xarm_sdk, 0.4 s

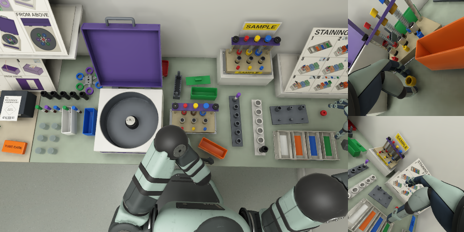R 406 -415 352, 0 0 -100, 100 0 0, 81, tips 13 -11 103, 20 89 104, 5 90 105, -9 34 56. L 349 34 15, -1 0 -100, -96 -29 1, 36, tips 12 -15 104, 20 -63 106, 5 -64 105, -8 -34 55. Base. Camera 228 81 1036, 25 1 -97, 4 -100 0
right.set_servo_cartesian([405.7, -415.2, 352.3, -179.9, -0.1, 90.0])
right.set_gripper_position(850)
right.move_thumb(12.6, -10.6, 103.2)
right.move_index(19.7, 88.9, 104.3)
right.move_middle(5.2, 89.6, 105.3)
right.move_ring(-8.5, 33.8, 55.6)
left.set_servo_cartesian([348.8, 34.3, 15.5, 179.6, 0.1, -73.4])
left.set_gripper_position(381)
left.move_thumb(11.9, -14.8, 104.2)
left.move_index(20.1, -63.2, 105.6)
left.move_middle(4.8, -63.8, 105.5)
left.move_ring(-8.5, -33.9, 54.5)
base.move(0.0, 0.0, 0.0)

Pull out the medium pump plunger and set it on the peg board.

right.set_servo_cartesian([405.7, -415.1, 352.3, -179.9, 0.0, 90.0])
right.move_thumb(12.5, -10.3, 103.3)
right.move_index(19.8, 89.0, 104.3)
right.move_middle(5.3, 89.6, 105.3)
right.move_ring(-8.5, 33.8, 55.5)
left.set_servo_cartesian([355.2, 34.6, 58.1, 179.4, 0.1, -73.4])
left.set_gripper_position(376)
left.move_thumb(12.1, -14.4, 104.2)
left.move_index(20.1, -63.0, 105.7)
left.move_middle(4.8, -63.7, 105.6)
left.move_ring(-8.5, -33.8, 55.3)
